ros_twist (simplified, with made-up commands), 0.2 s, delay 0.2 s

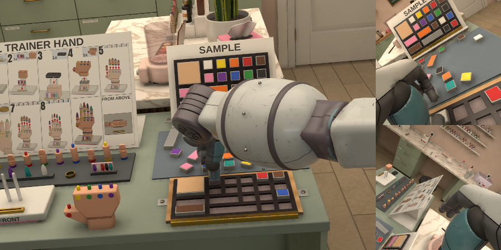R 647 -250 466, 0 0 -100, 100 0 0, 119, tips 21 -14 152, 30 130 154, 6 130 155. L 702 128 -12, 0 -8 -100, -6 100 -8, 14, tips 24 -34 133, 26 -82 135, 9 -54 92. Camera 718 1156 628, 2 -89 -45, -100 2 -10

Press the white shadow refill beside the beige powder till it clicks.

right_twist: {linear: {x: 0.000, y: 0.001, z: 0.000}, angular: {x: 0.00, y: 0.00, z: 0.00}}
right_gripper: {position: 0.119}
right_thumb: {thumb_x: 0.000, thumb_y: 0.000, thumb_z: 0.000}
right_index: {index_x: 0.000, index_y: 0.000, index_z: 0.000}
right_middle: {middle_x: 0.000, middle_y: 0.000, middle_z: 0.000}
left_twist: {linear: {x: 0.001, y: 0.002, z: -0.051}, angular: {x: -0.02, y: -0.02, z: 0.01}}
left_gripper: {position: 0.013}
left_thumb: {thumb_x: 0.000, thumb_y: 0.000, thumb_z: 0.000}
left_index: {index_x: 0.000, index_y: 0.000, index_z: 0.000}
left_middle: {middle_x: 0.000, middle_y: 0.000, middle_z: 0.000}
